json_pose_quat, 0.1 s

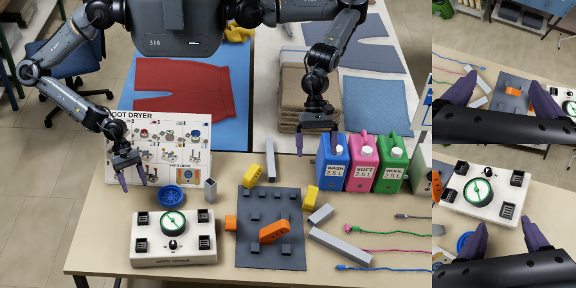R 390 -144 1035, 53 31 -79, 50 -87 0, 62. L 471 452 1295, 61 5 -79, 9 -100 0, 94. Base. Camera 1572 160 2383, -72 -1 -69, -2 100 0
{"right": {"position": [0.390, -0.144, 1.035], "rotation": [0.085, -0.914, -0.242, -0.314], "gripper": 0.062}, "left": {"position": [0.471, 0.452, 1.295], "rotation": [0.015, -0.945, -0.042, -0.325], "gripper": 0.094}, "base": [0.000, 0.000, 0.000]}

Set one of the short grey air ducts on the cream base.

{"right": {"position": [0.390, -0.145, 1.036]}, "left": {"position": [0.471, 0.451, 1.295], "rotation": [0.014, -0.944, -0.042, -0.326]}, "base": [0.006, 0.017, -0.042]}
